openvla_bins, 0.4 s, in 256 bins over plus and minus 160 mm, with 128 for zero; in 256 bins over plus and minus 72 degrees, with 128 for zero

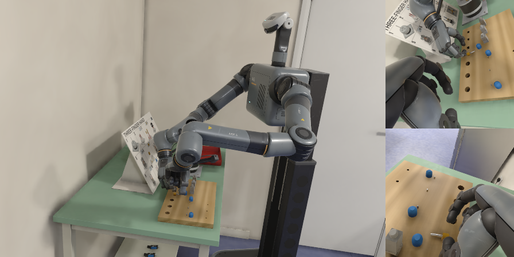R -77 255 1316, 29 91 29, -19 36 -91, 11, tips 17 27 107, 26 66 109, 6 44 75, -13 40 67. L -49 212 1054, -8 96 28, 38 29 -88, 12, tips 18 -27 108, 26 -66 109, 6 -44 75, -13 -40 66. Base. Camera 679, 8 -95 -29

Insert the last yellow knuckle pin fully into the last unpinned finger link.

126 144 133 128 127 128 30 128 128 128 128 128 128 128 128 128 128 128 128 128 128 128 128 128 128 30 128 128 128 128 128 128 128 128 128 128 128 128 128 128 128
